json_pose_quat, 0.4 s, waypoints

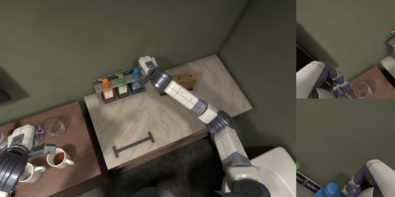R 737 -173 203, 36 0 -93, 93 -1 36, 0, tips 21 44 80, 17 51 126, 6 43 74, -10 40 66, -22 39 60. L 499 300 347, 7 -11 -99, -100 0 -7, 24, tips 15 -27 124, 21 -66 126, 4 -66 125, -13 -67 121, -28 -69 110. Camera 219 86 1055, 37 -24 -90, -39 -92 8
{"right": {"position": [0.737, -0.173, 0.203], "rotation": [0.132, 0.697, 0.693, 0.129], "gripper": 0.000, "thumb": [0.021, 0.044, 0.080], "index": [0.017, 0.051, 0.126], "middle": [0.006, 0.043, 0.074], "ring": [-0.010, 0.040, 0.066], "little": [-0.022, 0.039, 0.060]}, "left": {"position": [0.499, 0.300, 0.347], "rotation": [0.014, 0.704, -0.707, 0.066], "gripper": 0.024, "thumb": [0.015, -0.027, 0.124], "index": [0.021, -0.066, 0.126], "middle": [0.004, -0.066, 0.125], "ring": [-0.013, -0.067, 0.121], "little": [-0.028, -0.069, 0.110]}}

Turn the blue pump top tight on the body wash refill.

{"right": {"position": [0.716, -0.136, 0.203], "rotation": [0.131, 0.697, 0.693, 0.129], "thumb": [0.021, 0.045, 0.080], "index": [0.017, 0.049, 0.125], "ring": [-0.010, 0.040, 0.067], "little": [-0.022, 0.039, 0.059]}, "left": {"index": [0.021, -0.067, 0.126], "little": [-0.027, -0.069, 0.110]}}
